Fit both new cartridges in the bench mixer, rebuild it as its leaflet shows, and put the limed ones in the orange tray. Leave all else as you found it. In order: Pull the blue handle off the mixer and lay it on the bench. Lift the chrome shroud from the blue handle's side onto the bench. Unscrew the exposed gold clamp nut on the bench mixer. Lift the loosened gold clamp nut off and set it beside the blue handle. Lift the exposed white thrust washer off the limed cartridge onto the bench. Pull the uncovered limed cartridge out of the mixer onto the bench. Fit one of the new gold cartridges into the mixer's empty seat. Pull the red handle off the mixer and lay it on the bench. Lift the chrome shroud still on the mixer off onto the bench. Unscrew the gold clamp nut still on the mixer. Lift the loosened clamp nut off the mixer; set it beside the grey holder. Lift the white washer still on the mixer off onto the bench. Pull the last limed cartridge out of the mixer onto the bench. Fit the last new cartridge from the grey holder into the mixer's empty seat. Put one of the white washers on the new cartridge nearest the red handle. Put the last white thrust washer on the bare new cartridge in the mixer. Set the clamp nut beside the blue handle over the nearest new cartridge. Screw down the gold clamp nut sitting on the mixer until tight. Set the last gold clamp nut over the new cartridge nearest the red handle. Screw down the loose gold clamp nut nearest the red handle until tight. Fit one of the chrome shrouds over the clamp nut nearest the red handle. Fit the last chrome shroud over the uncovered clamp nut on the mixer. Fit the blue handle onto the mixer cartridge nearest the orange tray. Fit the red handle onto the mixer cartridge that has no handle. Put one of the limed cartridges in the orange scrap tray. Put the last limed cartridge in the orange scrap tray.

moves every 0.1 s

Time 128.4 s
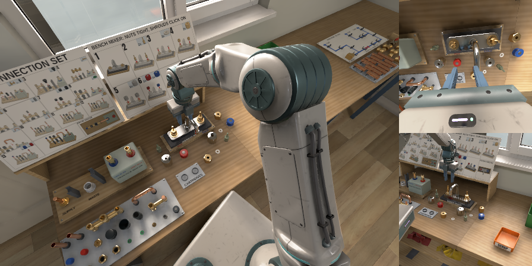C558 R484650360500600500584500554038e527545300 E541558

R554514483
R552522483
R549529485
R545535486
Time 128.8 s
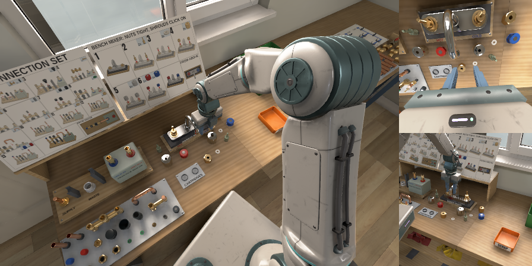C558 R507660352500600500584500554038e537540297 E541558

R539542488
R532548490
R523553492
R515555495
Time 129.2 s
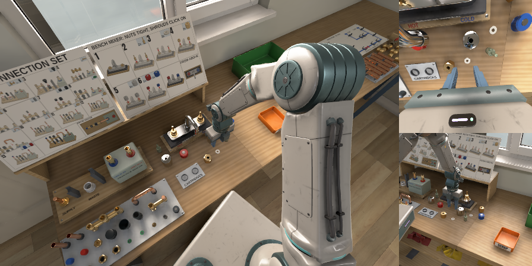C558 R519680348499600500584501554038e541547304 E541558

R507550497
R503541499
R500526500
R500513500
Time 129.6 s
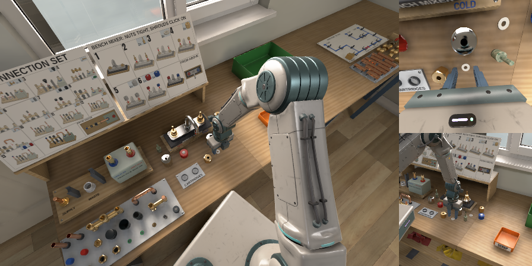C558 R520695348500600500584501554038e539558312 E541558

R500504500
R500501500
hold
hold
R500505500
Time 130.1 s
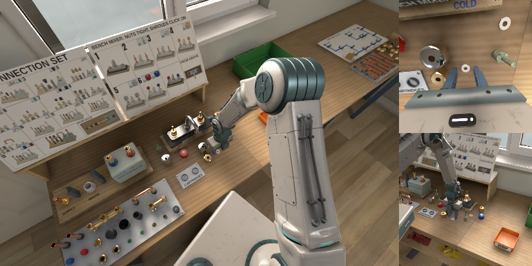C558 R520696348500600500584500554038e538559313 E541558

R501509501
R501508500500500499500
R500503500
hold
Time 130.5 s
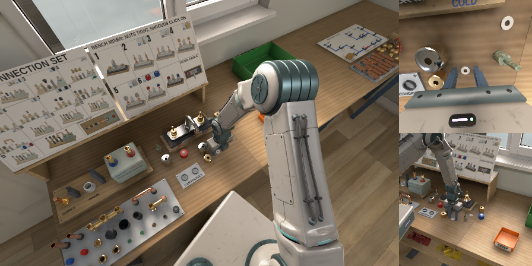C558 R520698348500600500584500554038e537561314 E541558

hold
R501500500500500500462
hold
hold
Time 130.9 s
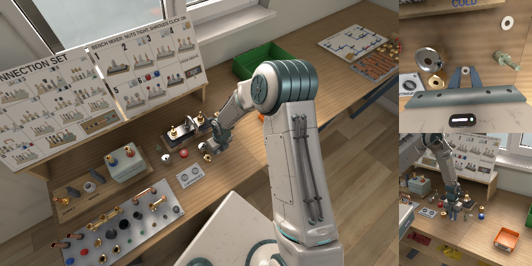C558 R520699348500600500584500554020e537561314 E541558

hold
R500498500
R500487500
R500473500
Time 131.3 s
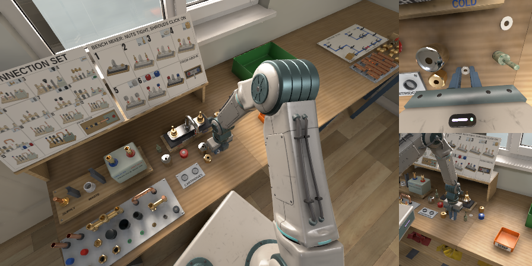C558 R520697348500600500584500554019e537559313 E541558

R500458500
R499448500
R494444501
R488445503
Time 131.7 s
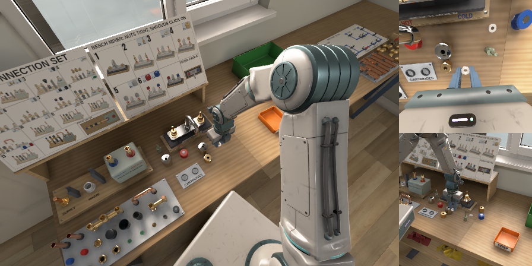C558 R519677348500600500584500554019e541546304 E541558

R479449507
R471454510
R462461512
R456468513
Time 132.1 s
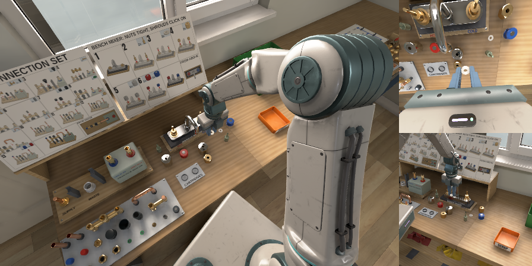C558 R509658352501600500584499554019e539539296 E541558

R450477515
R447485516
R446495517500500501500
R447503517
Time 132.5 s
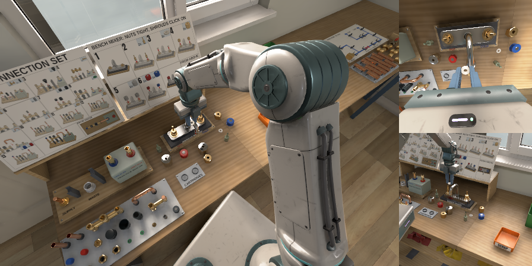C558 R488651358501600500584500554019e529543299 E541558

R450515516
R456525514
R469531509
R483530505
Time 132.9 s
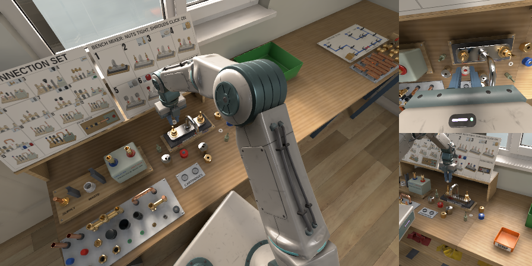C558 R470660364500600500584500554019e518556306 E541558

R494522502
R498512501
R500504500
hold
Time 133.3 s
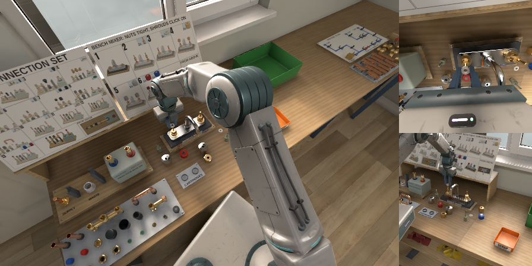C558 R468666365500600500584500554019e515560308 E541558

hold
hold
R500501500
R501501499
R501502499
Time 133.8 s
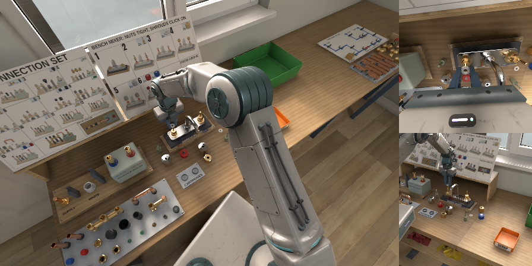C558 R468666364500600500584500554019e515560308 E541558

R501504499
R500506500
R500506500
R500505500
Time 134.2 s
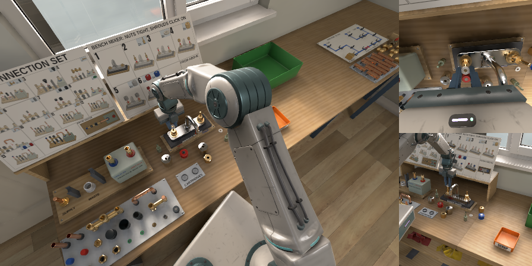C558 R468668364500600500584500554019e515561308 E541558

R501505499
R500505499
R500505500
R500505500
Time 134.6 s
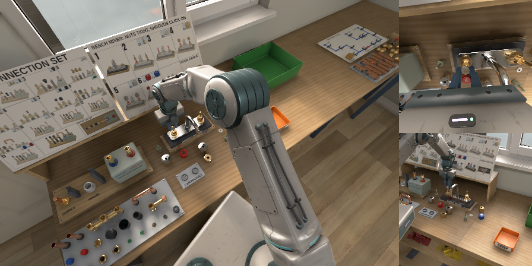C558 R468670364500600500584500554019e515562309 E541558

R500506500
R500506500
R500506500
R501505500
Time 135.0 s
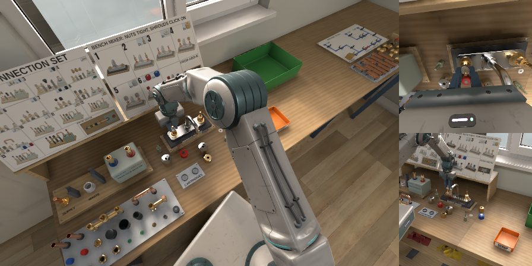C558 R468673364500600500584500554019e514564309 E541558

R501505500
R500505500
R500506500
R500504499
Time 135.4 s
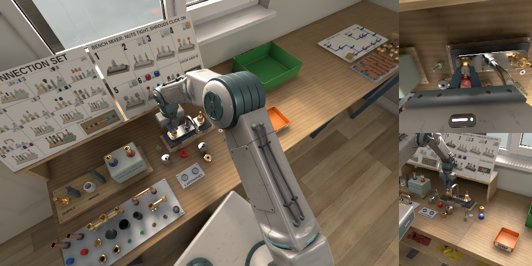C558 R468675364500600500584500554019e514565310 E541558

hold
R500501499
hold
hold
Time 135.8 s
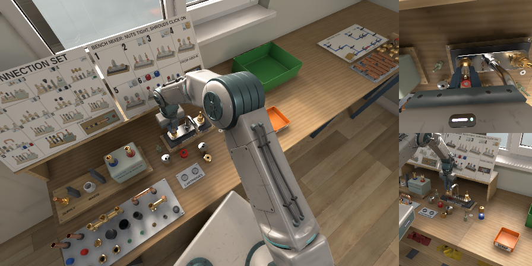C558 R468675364500600500584500554019e514565310 E541558

R500500500500500500519
R500497500
R501483500
R503466500
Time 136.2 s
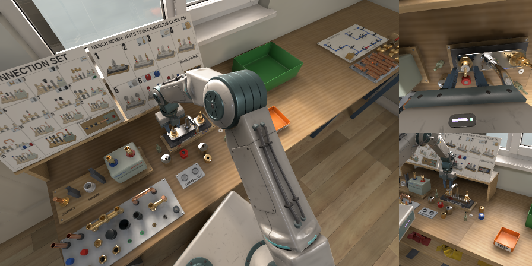C558 R468671364500600500584500554038e514564309 E541558

R508453502
R515451504
R526456507
R535465508
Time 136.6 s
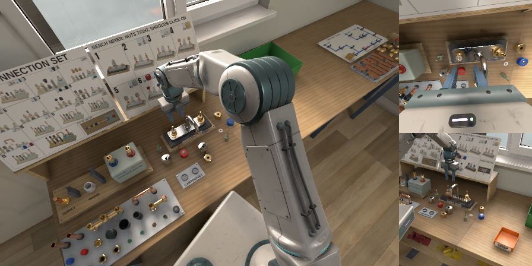C558 R476653366500600501584500554038e521553305 E541558

R544477510
R550488513
R554501514
R554510513
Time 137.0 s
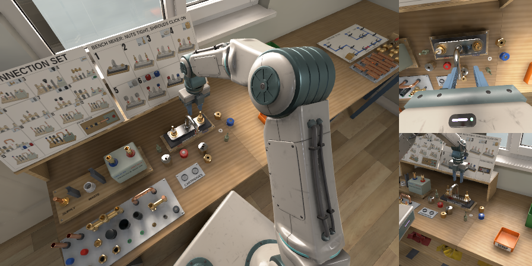C558 R496649371500600500584500554038e532548304 E541558

R551520512
R548527512
R544534511
R540538510
